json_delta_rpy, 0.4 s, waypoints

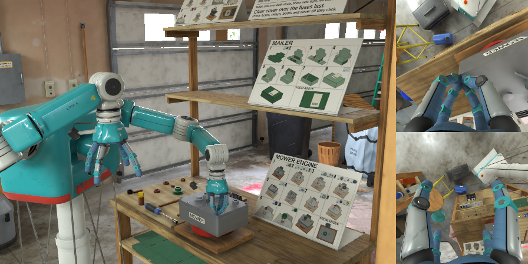R 386 -326 444, 1 1 -100, 0 100 1, 126, tips 0 -73 123, 72 0 123, 0 72 123, -72 0 123. L 529 135 160, 0 0 -100, -98 21 0, 0, tips 0 6 122, 7 0 122, 0 -7 122, -6 0 122. Base. Camera 906 -1187 751, -31 93 -21, 95 32 -2

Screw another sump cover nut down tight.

{"right": {"position": {"x": 1.8, "y": 0.3, "z": -0.3}, "rotation": {"roll": -0.4, "pitch": 0.4, "yaw": 0.0}, "index": {"index_x": -0.1, "index_y": 0.0, "index_z": 0.0}, "ring": {"ring_x": 0.1, "ring_y": 0.0, "ring_z": 0.0}}, "left": {"position": {"x": 0.4, "y": 0.5, "z": -6.1}, "rotation": {"roll": 0.0, "pitch": 0.0, "yaw": -52.6}, "thumb": {"thumb_x": 0.0, "thumb_y": -5.4, "thumb_z": -1.5}, "index": {"index_x": -5.4, "index_y": 0.0, "index_z": -3.5}, "middle": {"middle_x": 0.0, "middle_y": 5.6, "middle_z": -3.0}, "ring": {"ring_x": 7.5, "ring_y": 0.0, "ring_z": -4.5}}, "base": {"forward": 0.3, "left": 0.2, "turn_left": 0.0}}
